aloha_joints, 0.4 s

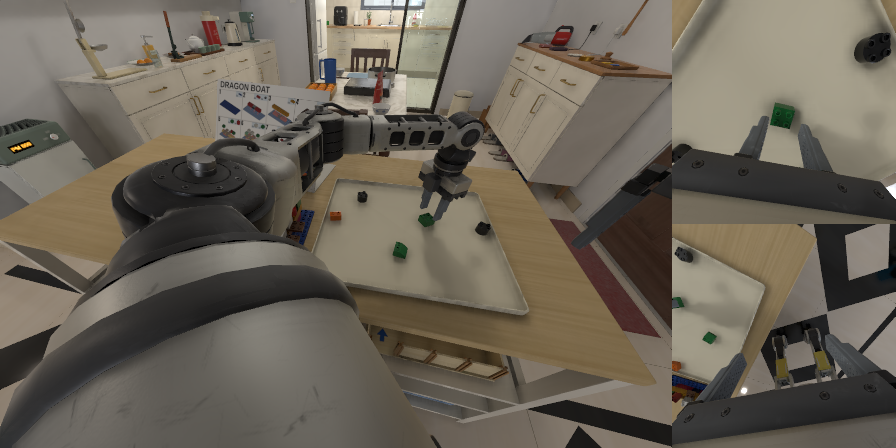R joints 111 9 -88 86 -69 96 -102, 403 26 263, 0 0 -100, 0 -100 0, 110. L joints 74 51 -76 74 80 -89 17, 517 351 55, -1 0 -100, -8 -100 0, 42. Torso joints 370. Base. Head 62 44. Camera 79 72 447, 34 63 -70, 88 -47 0
[1.291, 0.893, -1.324, 1.300, 1.403, -1.558, 0.304, 0.38, 1.944, 0.158, -1.542, 1.500, -1.208, 1.680, -1.774, 1.00, 0.370, 0.000, 0.000, 0.000, 1.077, 0.776]

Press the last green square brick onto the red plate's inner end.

[1.277, 0.891, -1.325, 1.289, 1.400, -1.538, 0.282, 0.38, 1.944, 0.158, -1.542, 1.500, -1.207, 1.680, -1.774, 1.00, 0.370, 0.000, 0.000, -0.001, 1.074, 0.775]
